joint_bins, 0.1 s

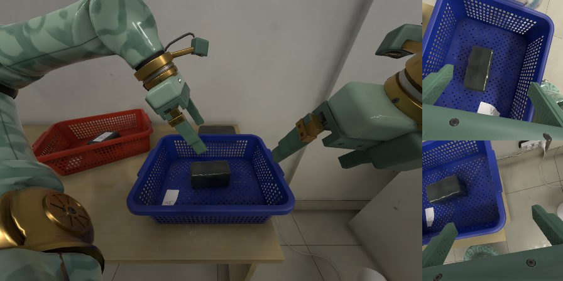R joints 128 11 -63 103 -126 113 14, 517 69 208, 26 41 -88, 71 -70 -12, 108. L joints 41 111 22 132 -78 87 -18, 450 273 200, 36 -30 -88, -65 -76 0, 108. Torso joints 60. Camera 278 63 353, 59 59 -55, 71 -71 0

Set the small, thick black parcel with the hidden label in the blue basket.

done
